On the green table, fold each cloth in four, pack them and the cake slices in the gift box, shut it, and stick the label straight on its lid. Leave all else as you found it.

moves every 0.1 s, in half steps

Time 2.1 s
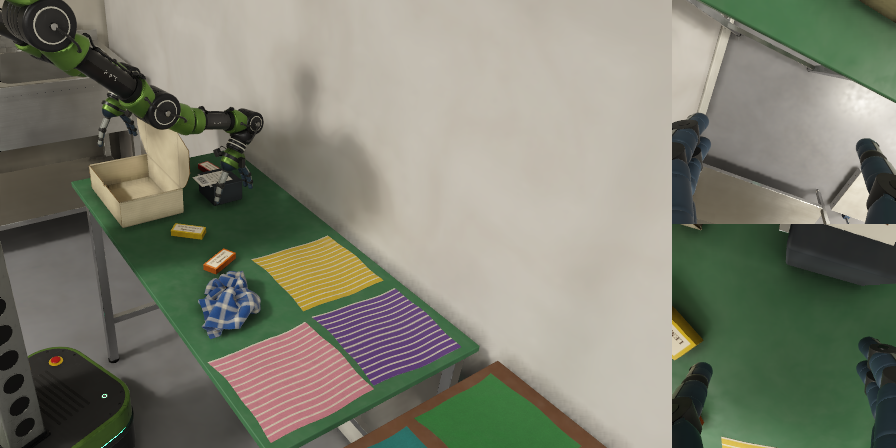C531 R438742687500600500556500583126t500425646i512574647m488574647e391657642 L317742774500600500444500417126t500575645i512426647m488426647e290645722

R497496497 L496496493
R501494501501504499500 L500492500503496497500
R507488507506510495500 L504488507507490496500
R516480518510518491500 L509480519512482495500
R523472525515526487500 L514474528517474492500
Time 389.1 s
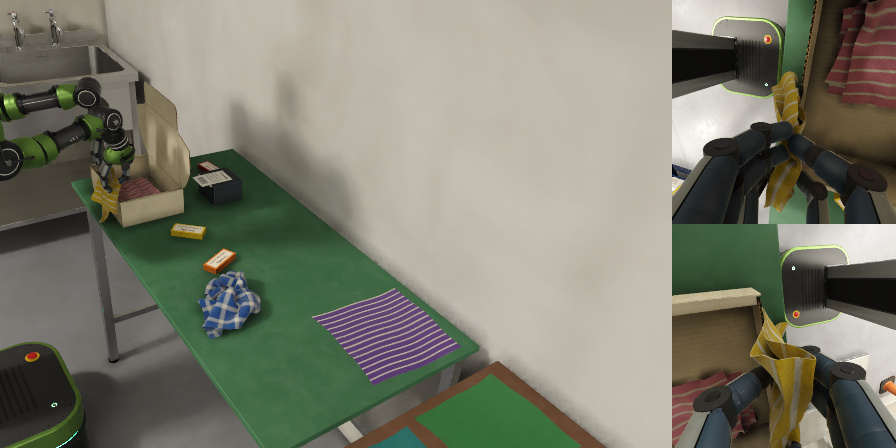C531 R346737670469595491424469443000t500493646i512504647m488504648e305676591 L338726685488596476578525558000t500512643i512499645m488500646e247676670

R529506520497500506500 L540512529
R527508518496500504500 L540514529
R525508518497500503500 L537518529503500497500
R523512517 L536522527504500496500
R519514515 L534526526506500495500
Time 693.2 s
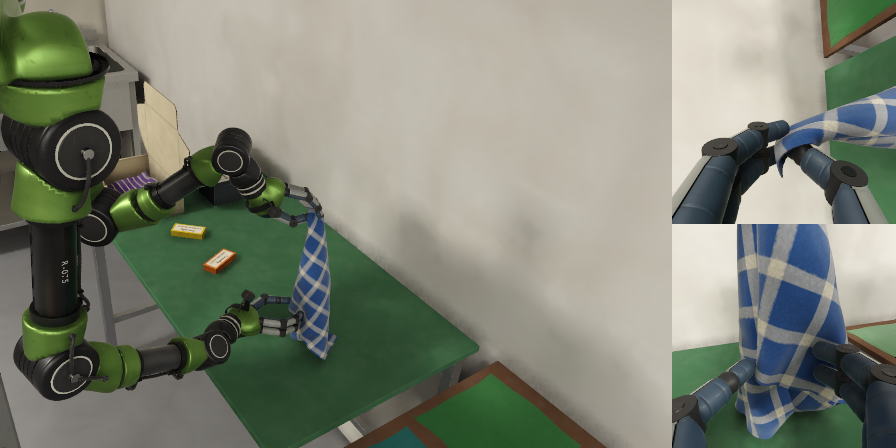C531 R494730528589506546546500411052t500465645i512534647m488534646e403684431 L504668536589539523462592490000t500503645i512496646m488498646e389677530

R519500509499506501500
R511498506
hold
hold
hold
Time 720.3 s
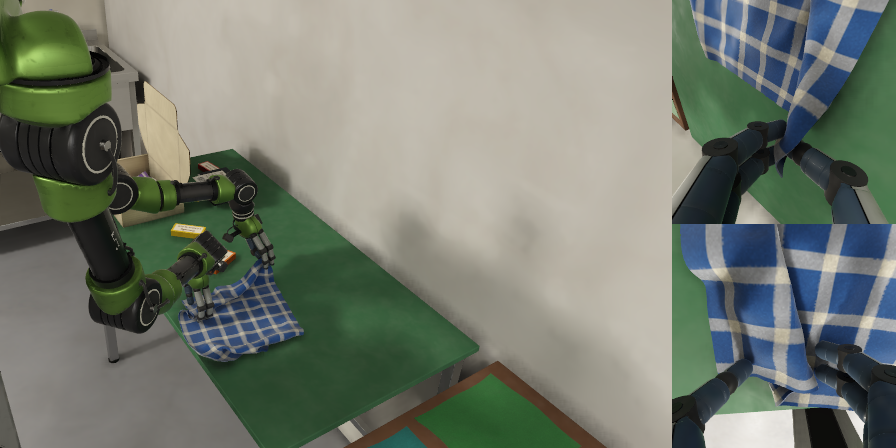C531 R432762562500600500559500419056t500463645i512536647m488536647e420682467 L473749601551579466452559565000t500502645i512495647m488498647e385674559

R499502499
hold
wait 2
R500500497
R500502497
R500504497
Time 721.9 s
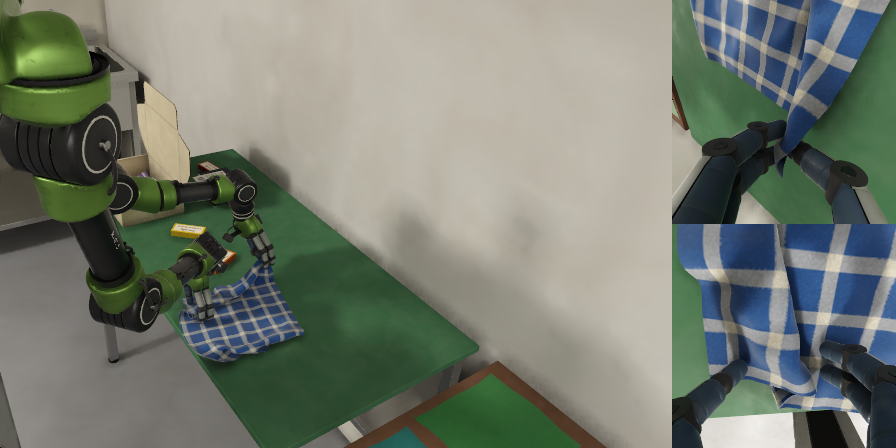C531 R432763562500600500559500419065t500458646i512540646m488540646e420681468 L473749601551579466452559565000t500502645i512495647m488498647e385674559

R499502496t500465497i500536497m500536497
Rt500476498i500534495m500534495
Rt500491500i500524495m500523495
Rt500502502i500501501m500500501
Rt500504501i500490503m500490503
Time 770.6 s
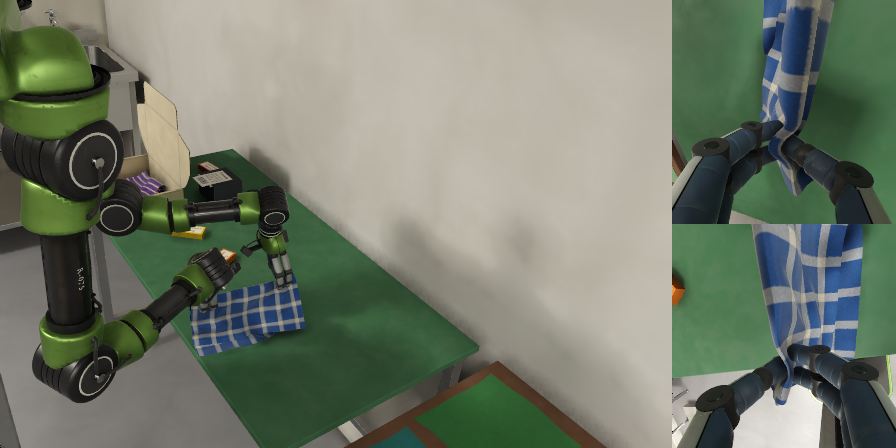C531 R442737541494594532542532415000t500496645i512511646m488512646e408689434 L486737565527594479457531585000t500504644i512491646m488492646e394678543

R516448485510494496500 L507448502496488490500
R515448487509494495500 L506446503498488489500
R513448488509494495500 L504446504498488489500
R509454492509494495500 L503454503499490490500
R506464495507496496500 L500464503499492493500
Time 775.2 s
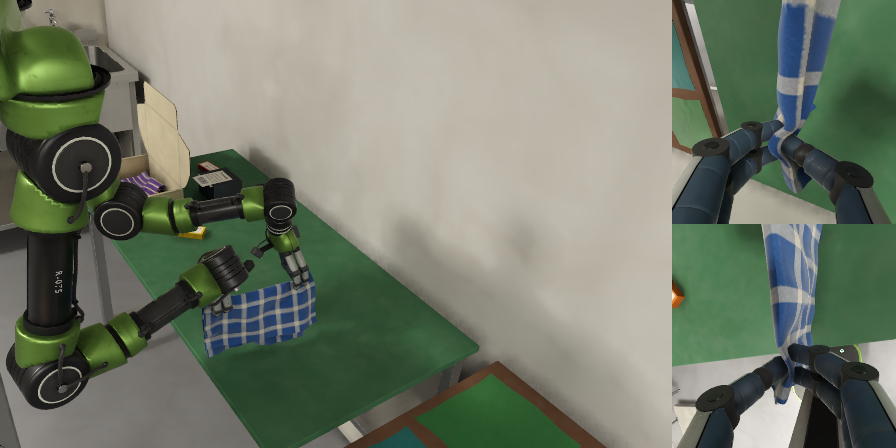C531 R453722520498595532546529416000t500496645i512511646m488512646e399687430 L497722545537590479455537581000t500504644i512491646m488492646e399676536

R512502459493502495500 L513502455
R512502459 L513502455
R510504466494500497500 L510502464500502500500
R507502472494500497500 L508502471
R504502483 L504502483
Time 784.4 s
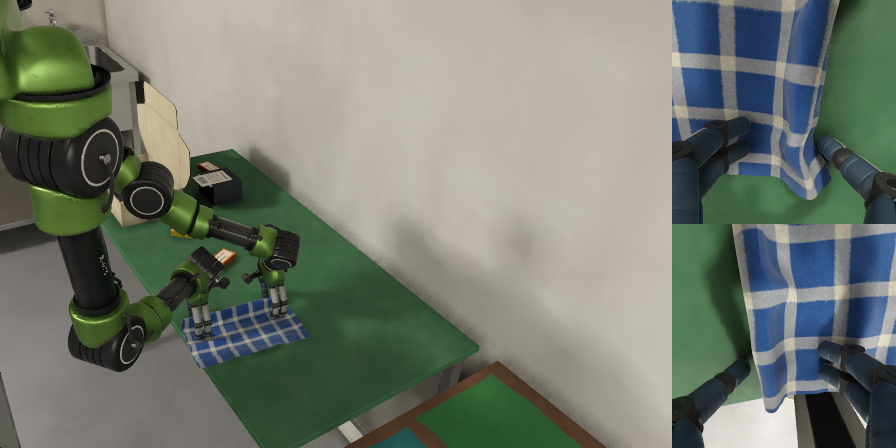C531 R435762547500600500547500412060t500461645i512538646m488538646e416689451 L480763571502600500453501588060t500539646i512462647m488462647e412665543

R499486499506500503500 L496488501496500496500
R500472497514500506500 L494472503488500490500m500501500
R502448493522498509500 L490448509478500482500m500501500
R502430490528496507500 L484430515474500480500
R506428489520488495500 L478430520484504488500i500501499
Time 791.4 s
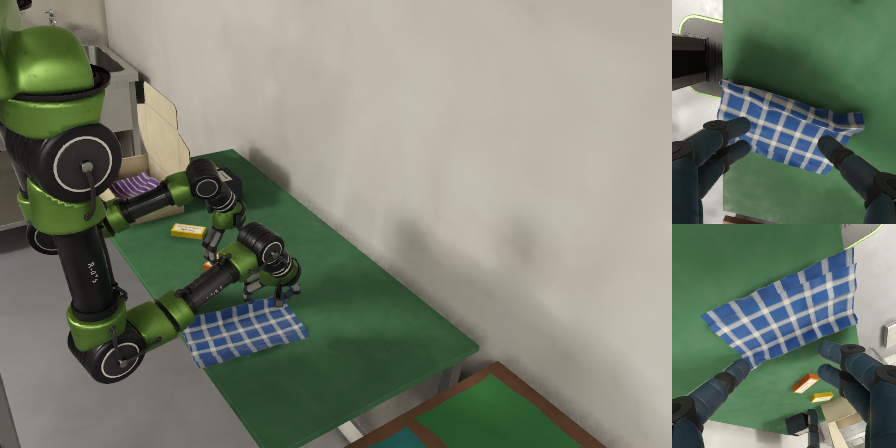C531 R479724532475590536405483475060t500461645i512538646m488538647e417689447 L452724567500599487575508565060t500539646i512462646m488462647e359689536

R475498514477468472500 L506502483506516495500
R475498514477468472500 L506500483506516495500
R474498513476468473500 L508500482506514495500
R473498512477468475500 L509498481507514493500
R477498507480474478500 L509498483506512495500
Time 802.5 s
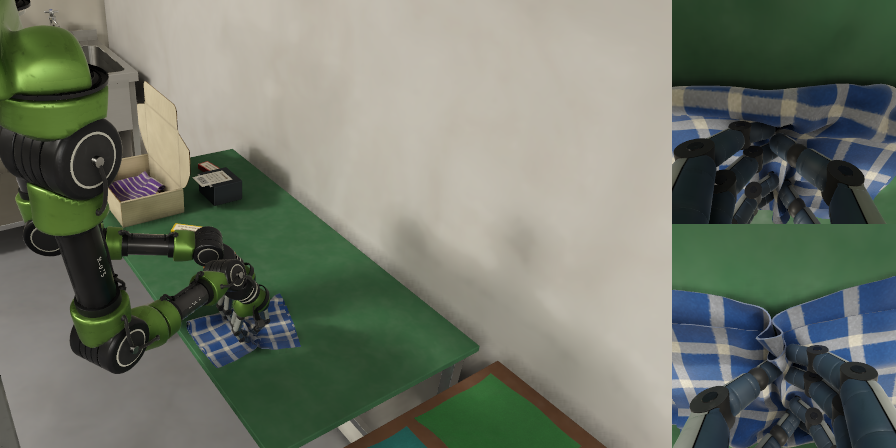C531 R469762541495599511412501453000t500492645i512509645m488507647e418689451 L461762556506599489588500547000t500497642i512483644m488491649e359689535

R499500496 L494492503t500534504i500481503m500475498
R499494496 L496488501t500533503m500474499
R497490494 L496490501t500520500i500491501m500484499
R497486497 Lt500509500
R497484497 L497496500
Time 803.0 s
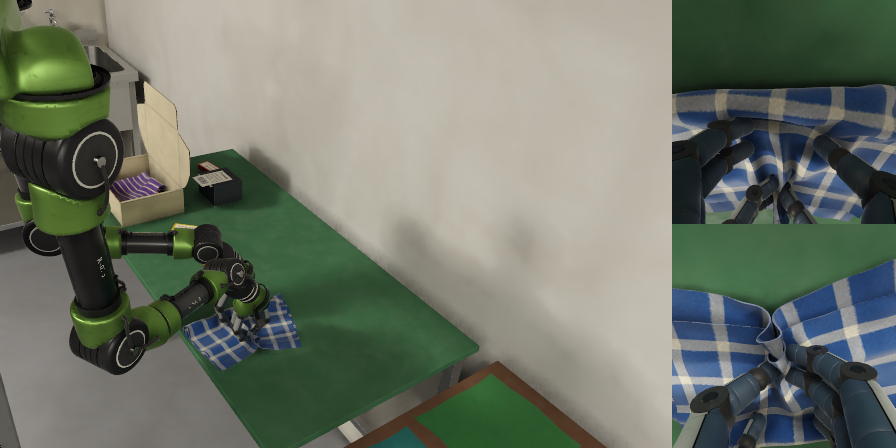C531 R469761540495599511412501453000t500492645i512509645m488507647e417689450 L460761556506599489588500547054t500536645i512465647m488465646e358689535

R497482500 Lm500499500
R499482499t500528483
R500482500
R499484499
R499482499
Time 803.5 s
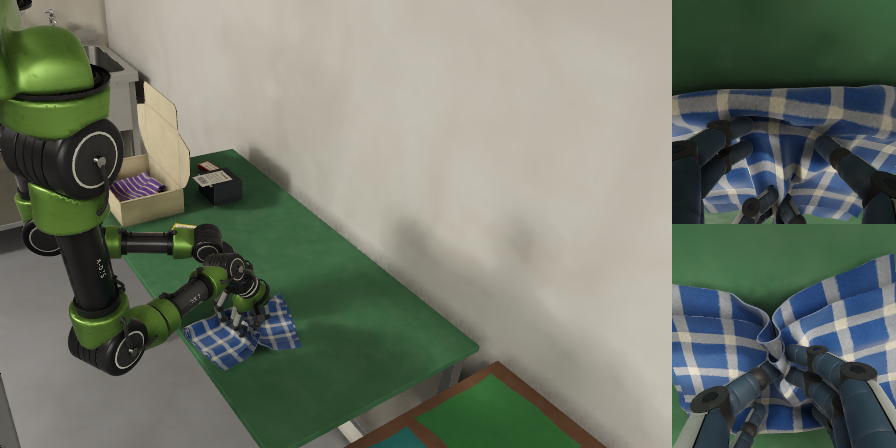C531 R469758540495599511412501453000t500492645i512509645m488507647e417689450 L460761557506599489588500547055t500537646i512465647m488464646e358689535

R497482500
R497482500
R499484499 L497498500
R499486499
R499490499
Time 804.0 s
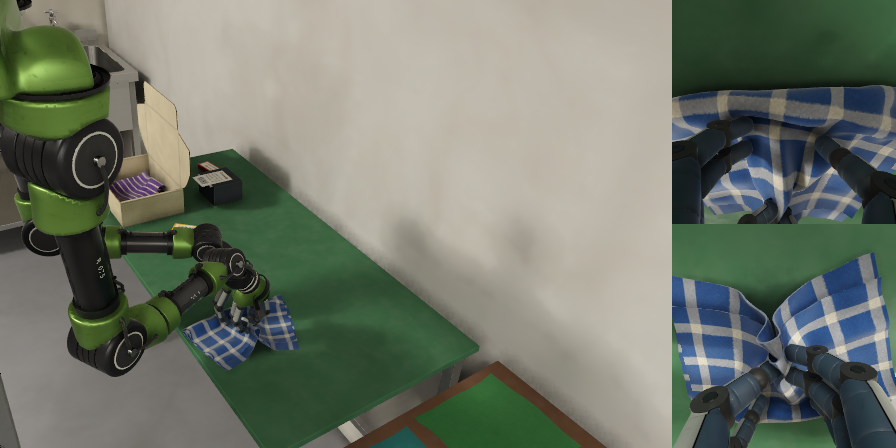C531 R469754540495599511412501453000t500492645i512509645m488507647e417689449 L460761557506599489588500547055t500537646i512465647m488464646e358689535

hold
R499496499
hold
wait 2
L499494499
L499488499
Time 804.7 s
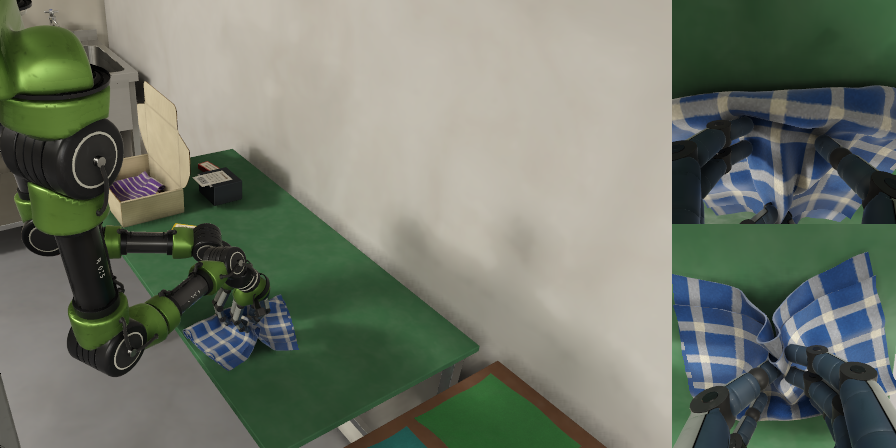C531 R469754540495599511412500453000t500492645i512509645m488507647e417689449 L460760557506599489588500547055t500537646i512465647m488464646e358689535

R499500499 L499478499
R500502497 L499472499
R500504494 L499468499
R503506492 L499468499
R503508489 L499468499
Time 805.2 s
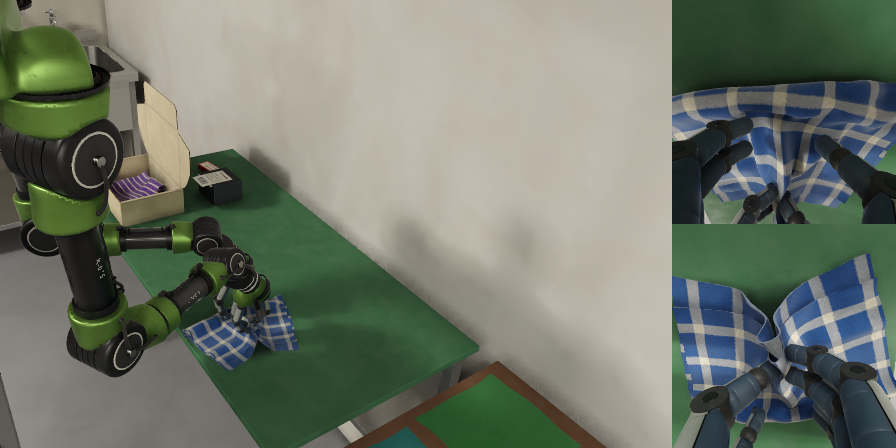C531 R469754540495599511412500453000t500492645i512509645m488507647e417689449 L460756557506599489588500547055t500537646i512464647m488464646e357689535

R506510486 L499468499
R508512482 L500470497
R509514478 L502474496
R510516475 L502480496
R511516474 L503486494
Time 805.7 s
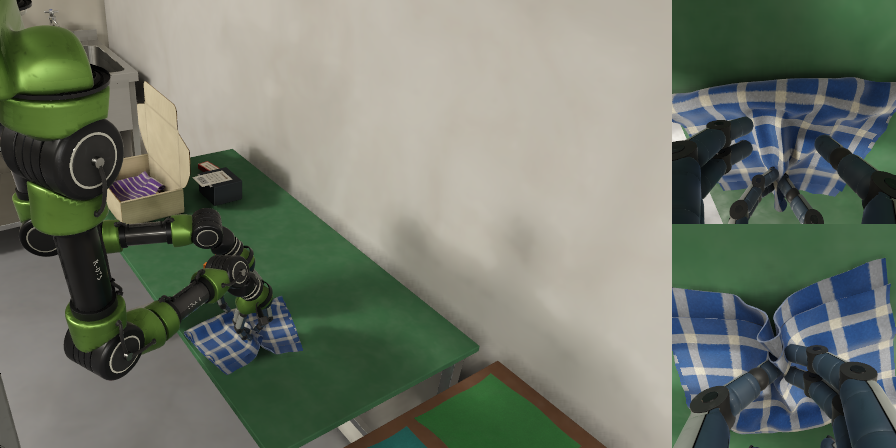C531 R471757536495599511412500453000t500492645i512509645m488507647e416689447 L460749556506599489588500547055t500537646i512464647m488464646e357689535

R511514474 L502492493
R513512472 L500494492
R513510472 L502496490
R513508472 L502496490
R511506476 L502498490
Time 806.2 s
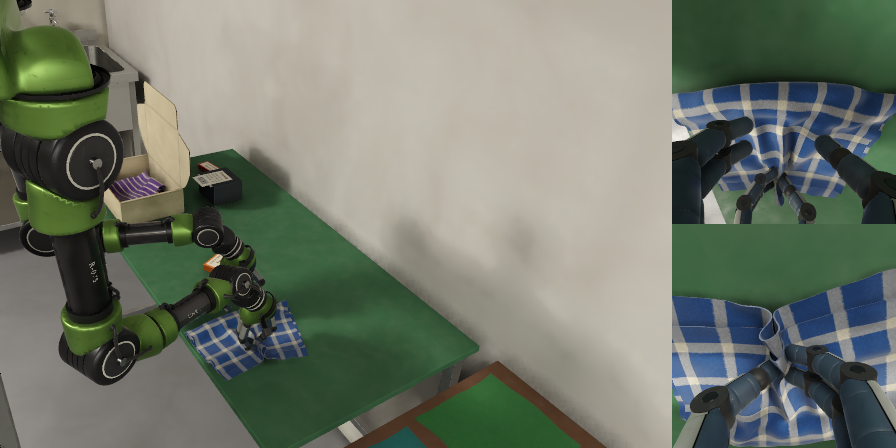C531 R474760530495599511412500453000t500492645i512509645m488507647e415689445 L461748555506599489588500547055t500537646i512464647m488464646e358689535

R508504482
R505502487
R502502493 L500500497
hold
hold
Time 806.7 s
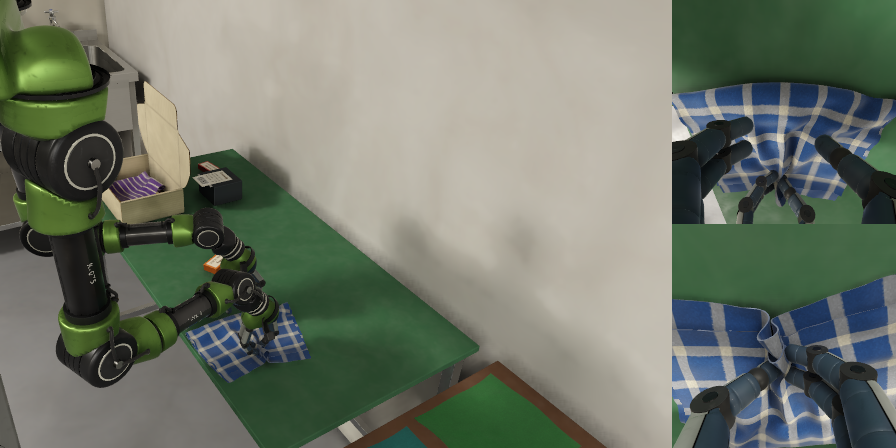C531 R475760528495599511412501453000t500492645i512509645m488507647e414689444 L461748554506599489588500547055t500537646i512464647m488464646e358689535

L499498499
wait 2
L499508499501500501500
L500518500506500503500
L501530499510498505500
L503540497514498506500
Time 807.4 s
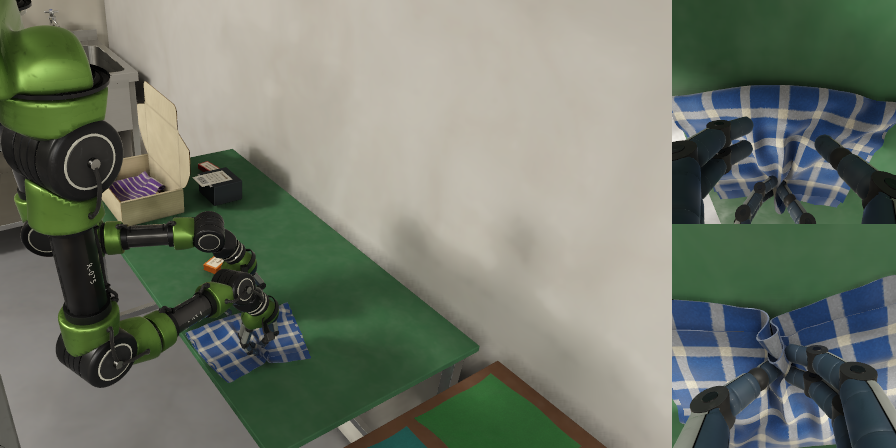C531 R475760528495599511412500453000t500492645i512509645m488507647e414689444 L462751554505600492588500548055t500537646i512464647m488464646e359689535

L503546497512496508500
L501548499511496506500
L500542500
L500532500504498502500
L499518499
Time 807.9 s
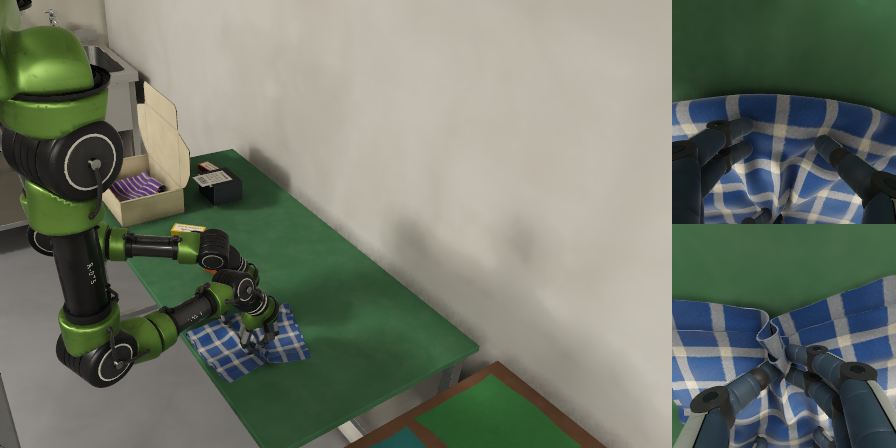C531 R475760528495599511412500453000t500492645i512509645m488507647e414689444 L462760554501600498587500550055t500537646i512464647m488464646e362689535

L499508499
hold
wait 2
L497500500
L497504500
L497508500
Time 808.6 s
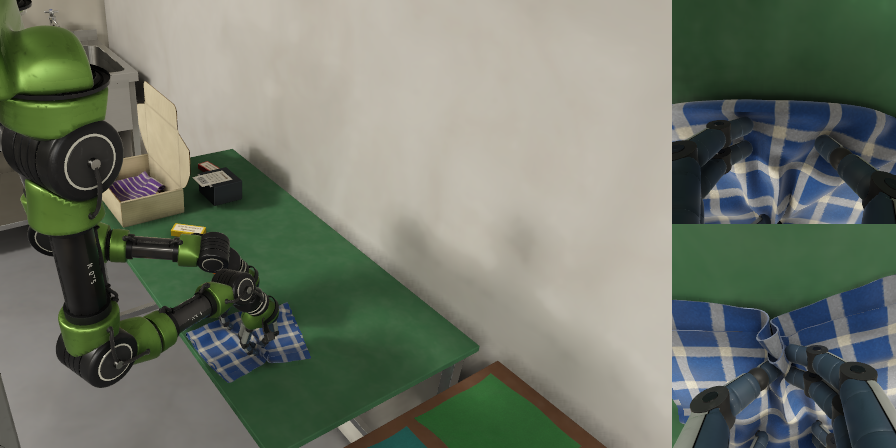C531 R475760528495599511412500453000t500492645i512509645m488507647e414689444 L462761554500600499587500550055t500537646i512464647m488464646e362689535

L499508499
L499508499
L499508499
L499508499
hold
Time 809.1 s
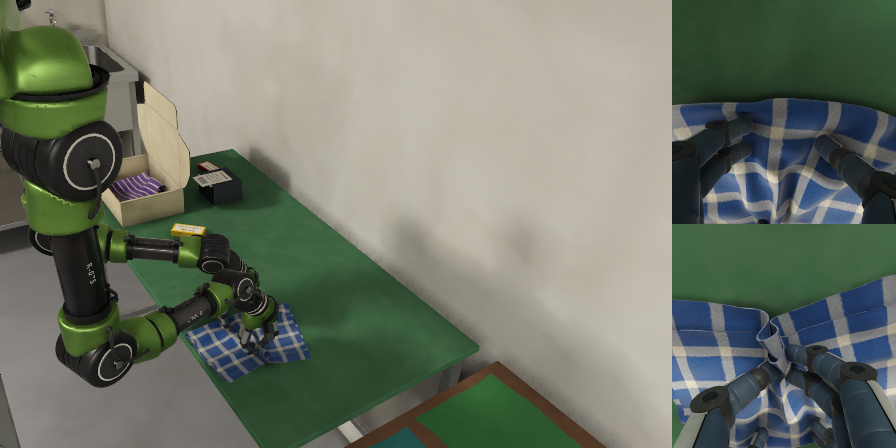C531 R475760528495599511412501453000t500492645i512509645m488507647e414689444 L462763554500600499587500550055t500536646i512464646m488464646e363688535

Li500501500
R500500500
hold
Lt500501500m500501501
Li500501501
hold
Lt500496500i500504501m500504500
Lt500495500i500505500m500505500
L497506500m500505500
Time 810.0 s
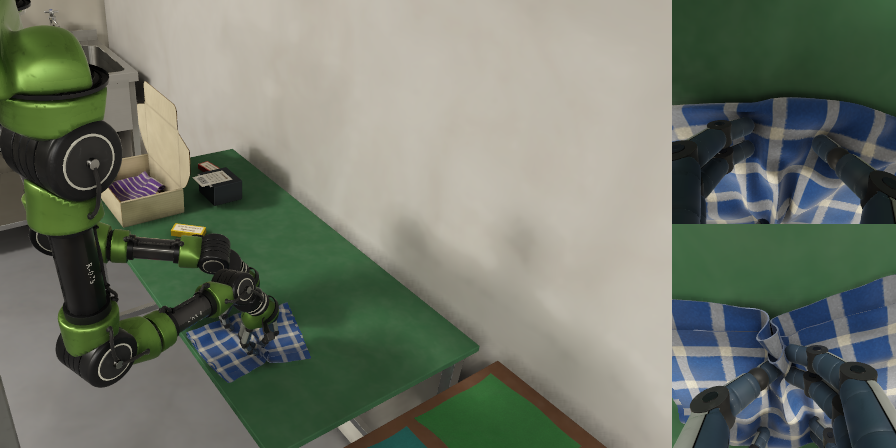C531 R475760528495599511412501453000t500492645i512509645m488507647e414689444 L462763554500600499587500550050t500533645i512466646m488467647e363688535

Lt500495500i500505500m500505500
L496504498t500495500i500504500m500505500
Lt500495500i500504500m500505500
L496506498t500495500i500504500m500505500
Lt500495500i500504500m500505500
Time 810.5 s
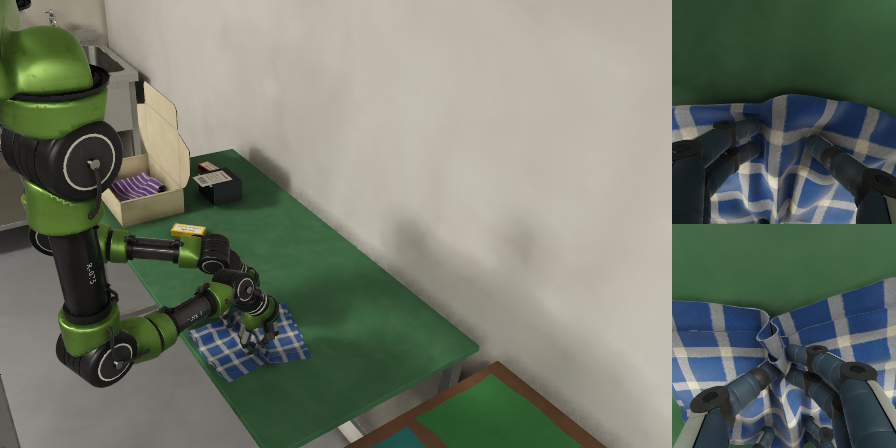C531 R475760528495599511412500453000t500492645i512509645m488507647e414689444 L462763554501600499587500550039t500527645i512471646m488472647e363688535

Lt500495500i500504501m500505500
Lt500495500i500504501m500505500
Lt500495500i500504500m500505500
Lt500495500i500505500m500505500
Lt500495500m500505500
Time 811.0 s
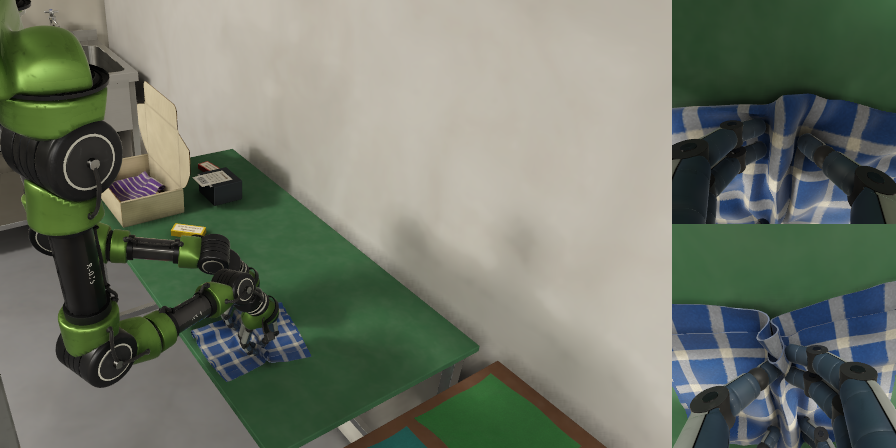C531 R475760528495599511412501453000t500492645i512509645m488507647e414689444 L462763554501600499587500550028t500521645i512475646m488478647e363688535

Lt500495500i500504500m500505500
Lt500496500i500504500m500505500
Lt500496500m500505500
Lt500496500i500503501m500505500
Lt500496500i500503501m500505500
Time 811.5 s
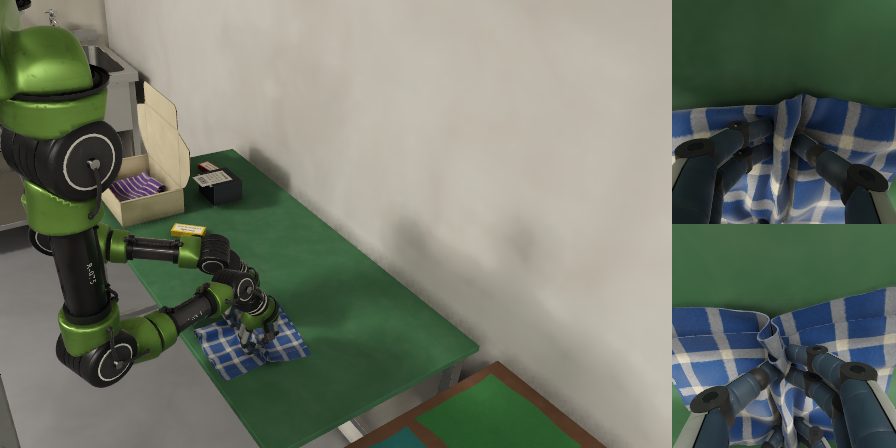C531 R475760528495599511412501453000t500492645i512509645m488507647e414689444 L462763554501600499587500550014t500514645i512481646m488484647e363688535

Lt500496500i500503501m500505500
Lt500496500i500504500m500505500
L497508500t500496500i500504500m500505500
Lt500496500i500504500m500505500
Lt500496501i500503501m500505500
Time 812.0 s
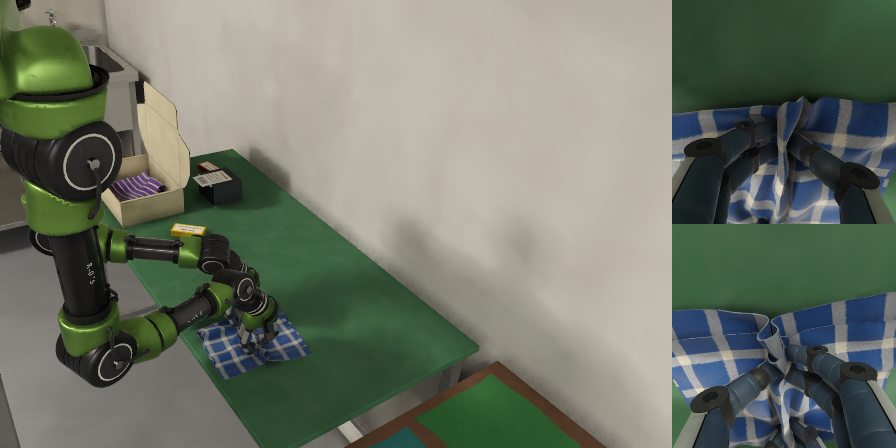C531 R475760528495599511412501453000t500492645i512509645m488507647e414689444 L463763554501600499587500550004t500509645i512487646m488490647e363688535

L494506500i500503501m500505500
Lt500501500i500504500m500506500
Li500506500m500502499
Li500506500
Li500506500
L497506500t500498499i500501499m500502499
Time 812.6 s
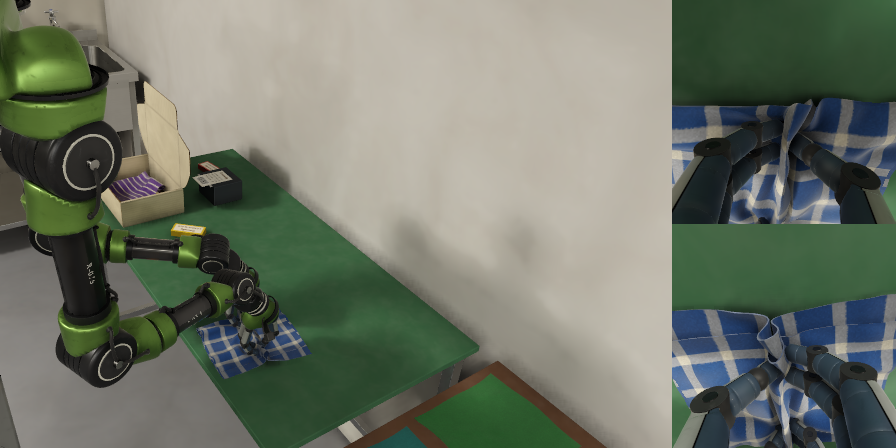C531 R475760528495599511412501453000t500492645i512509645m488507647e414689444 L462762554501600499587500550003t500511646i512491647m488491647e363688535

Lt500488494i500508496m500510496
Lt500477488i500516492m500518492
Lt500472483i500522489m500523488
Li500521489
hold
L496506498
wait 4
L497508500
hold
L496506498
hold
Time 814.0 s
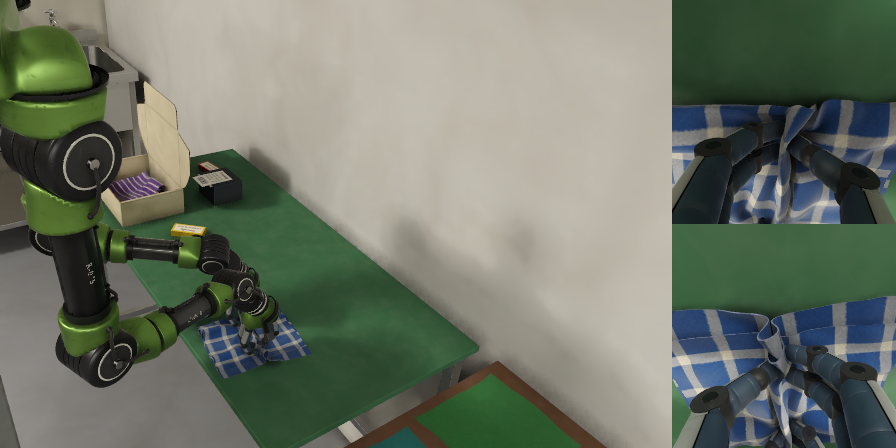C531 R475760528495599511412501453000t500492645i512509645m488507647e414689444 L462763554501600499587500550000t500509644i512493645m488492646e363688535

hold
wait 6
R500494500497500500500 L497496500
R499488501496500498500 L494486500497504500500
R499476501494502497500 L496468501494506497500
R497464503494502497500 L496454501493506495500
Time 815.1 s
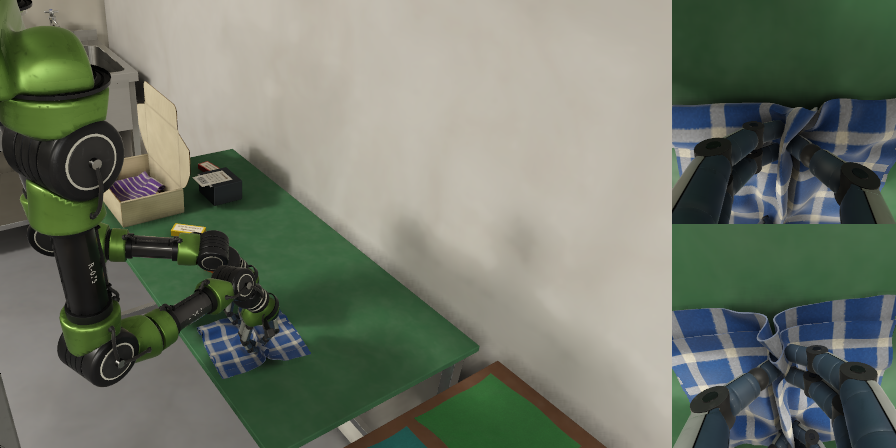C531 R475758528496600508412500453000t500492645i512509645m488507647e414689444 L462760554501600497588500548000t500509644i512493645m488492646e362689535

R496454504494500497500 L496444501493504495500
R494450505496498498500 L493442501494500497500
R494448505497496500500 L490442501
R494446508 L489444502499496501500
R494444508500494500500 L487446506500496500500
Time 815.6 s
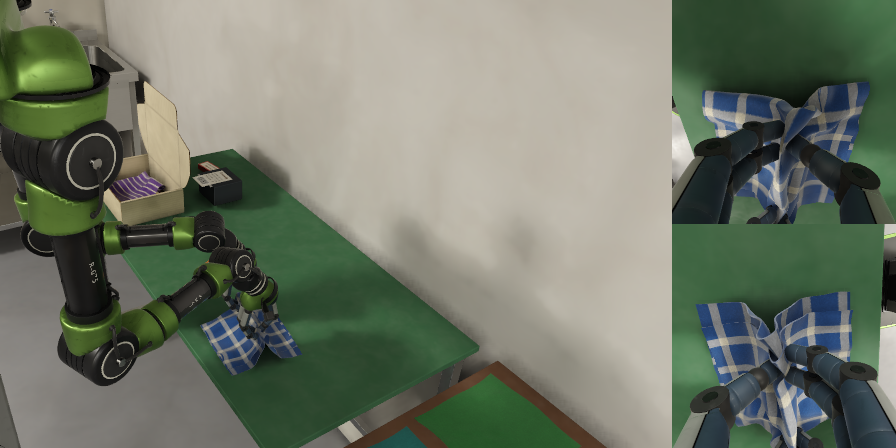C531 R475748530496600506412500452000t500492645i512509645m488507647e415689445 L461748554503600494588500548000t500509644i512493645m488492646e358689535

R492444510500494500500 L487446506500494500500
R490444509500494500500 L485446508500494500500
R488444511500494500500 L485444508500494500500
R488444514500494500500 L483444511500494500500
R487446515500494500500 L481446509500494500500
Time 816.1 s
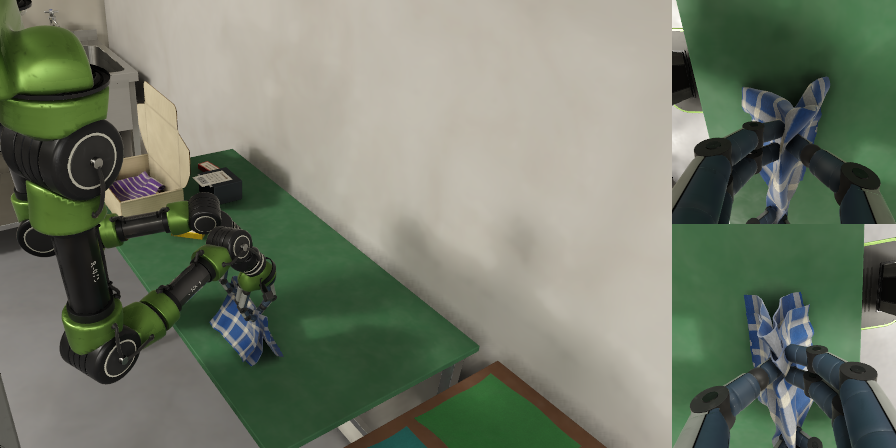C531 R473737532496600506414500448000t500492645i512509645m488507647e415689446 L458738556504600494586500552000t500509644i512493645m488492646e356689535

R487448515500494500500 L480448510501494501500
R485448516500494500500 L481448512501494501500
R485448516500494500500 L481446515500494500500
R484448518500494500500 L481448515500494500500
R487456515 L481456512
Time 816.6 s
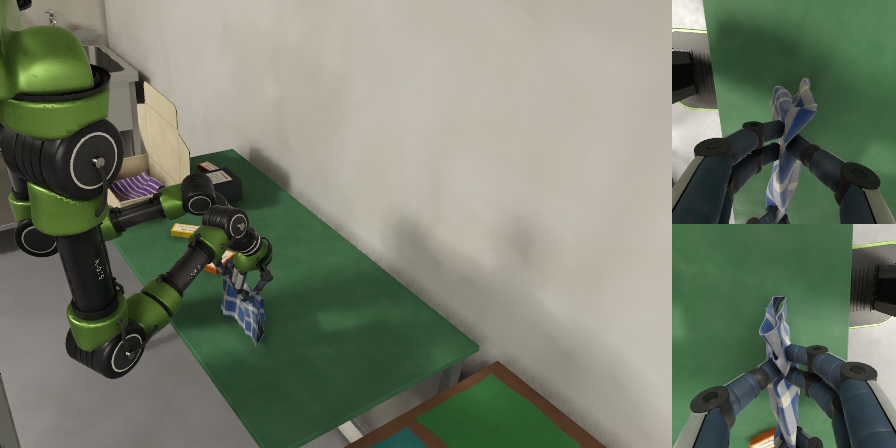C531 R470725536496600506417500444000t500492645i512509645m488507647e417689448 L454726559504600495583500556000t500509644i512493645m488492646e355689534

R488466511499496501500 L484466509
R493480507 L490480504500498500500
hold
R497496500 L497496500
hold
hold
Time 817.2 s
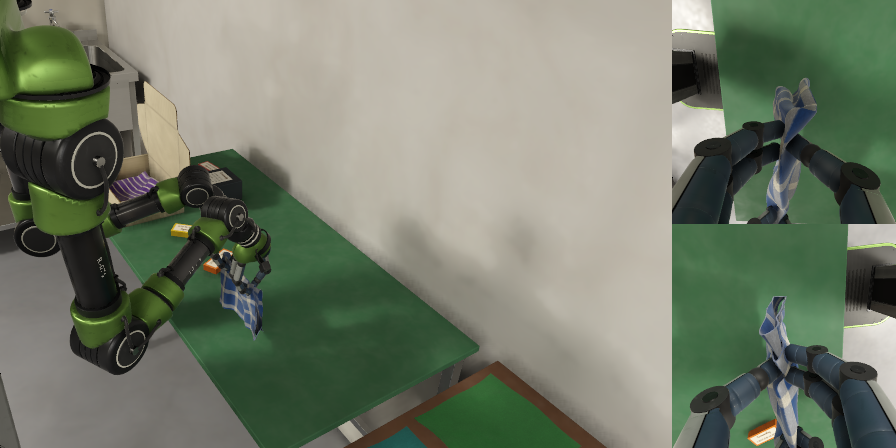C531 R469722537496600505418499443000t500492645i512509645m488507647e418689451 L453722560504600495582500557000t500509644i512493645m488492646e355689534

hold
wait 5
R497490497 L497490497
R494478497 L493478495
R490464492 L490462492
R486452491501498499500 L489450491
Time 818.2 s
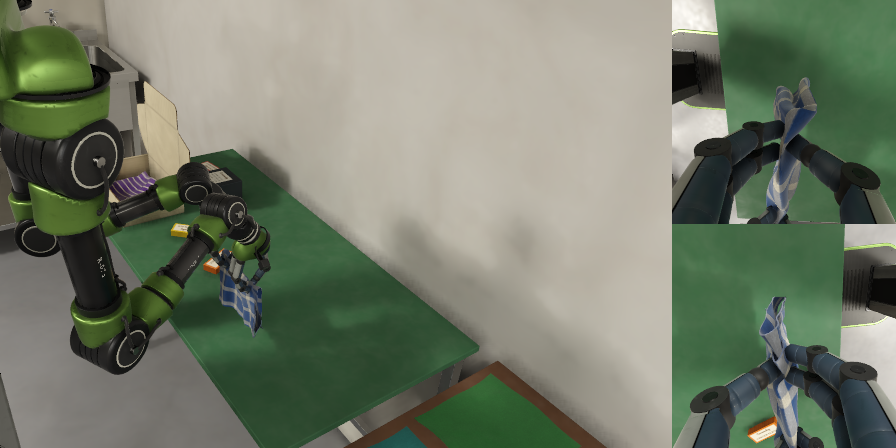C531 R468719537496600505418499443000t500492645i512509645m488507647e418689451 L452719560504600495582500557000t500509644i512493645m488492646e355689534

R484446488 L485442489499498501500
R481444485 L482440486
R480446481 L480442481
R478450476 L478448476
R481460474 L481458474
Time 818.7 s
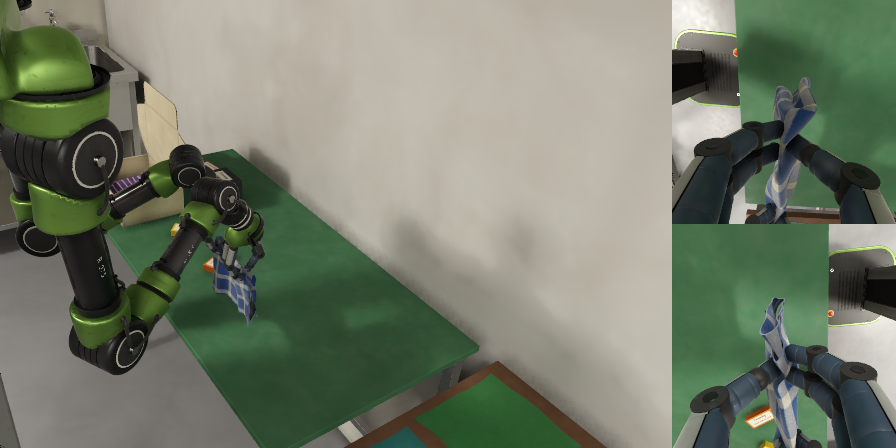C531 R465709534496600506418500443000t500492645i512509645m488507647e417689450 L449709558504600494582500557000t500509644i512493645m488492646e356689534

R483470475 L483470475
R489482483
hold
L497498497
hold
